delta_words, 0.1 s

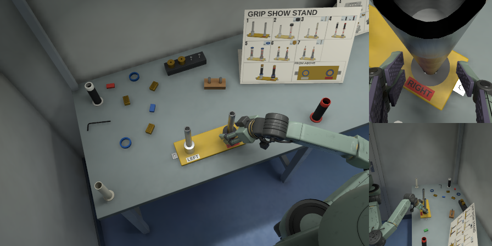R 112 1028 517, -43 82 37, 66 0 75, 70. Base. Camera 1893, -5 88 48, 100 6 0

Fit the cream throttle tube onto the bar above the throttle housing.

R right 17 up 31 near 14 tipaway 0 B500500500
